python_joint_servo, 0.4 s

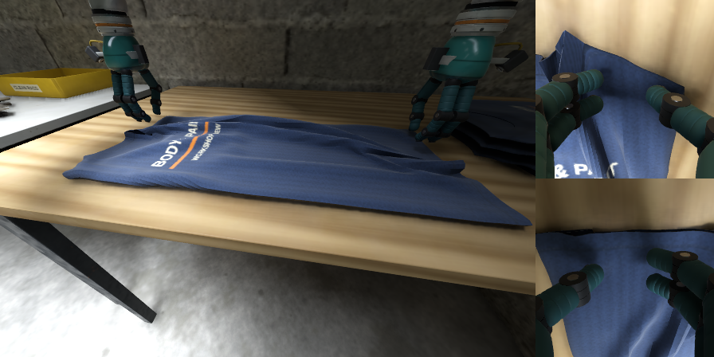R joints 93 64 -80 83 93 -78 -137, 561 -273 41, -1 1 -100, -100 7 1, 34, tips 0 -26 145, 12 25 147, -12 25 147. L joints 87 59 -65 63 -94 85 18, 612 338 43, 0 0 -100, 100 -7 0, 34, tips 0 26 145, 12 -25 147, -12 -25 147. Torso joints 435. Base. Head 5 38. Camera 190 7 184, 79 7 -62, 9 -100 0
right.servo_j([1.629, 1.120, -1.388, 1.452, 1.624, -1.356, -2.389])
right.gripper.move(0.034)
right.move_thumb(0.000, -0.026, 0.145)
right.move_index(0.012, 0.025, 0.147)
right.move_middle(-0.012, 0.025, 0.147)
left.servo_j([1.516, 1.027, -1.140, 1.093, -1.636, 1.488, 0.317])
left.gripper.move(0.034)
left.move_thumb(0.000, 0.026, 0.145)
left.move_index(0.012, -0.025, 0.147)
left.move_middle(-0.012, -0.025, 0.147)
torso.move(0.435)
base.move(0.000, 0.000, 0.000)
head.move(0.085, 0.662)

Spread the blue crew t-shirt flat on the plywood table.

right.servo_j([1.631, 1.102, -1.386, 1.414, 1.630, -1.365, -2.410])
left.servo_j([1.524, 1.006, -1.143, 1.059, -1.632, 1.499, 0.303])
head.move(0.082, 0.662)
